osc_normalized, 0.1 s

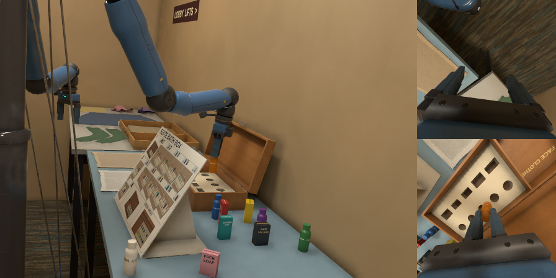R 558 -326 977, -4 11 -99, 96 29 -1, 20. L 490 430 981, 0 0 -100, 0 100 0, 94. Base. Camera -782 -1047 1344, 85 48 -20, 51 -85 11

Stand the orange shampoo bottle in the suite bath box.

[0.081, 0.084, -0.007, 0.000, 0.000, 0.000, 0.64, 0.000, 0.000, 0.000, 0.000, 0.000, 0.000, -1.00, 0.000, 0.000, 0.000]
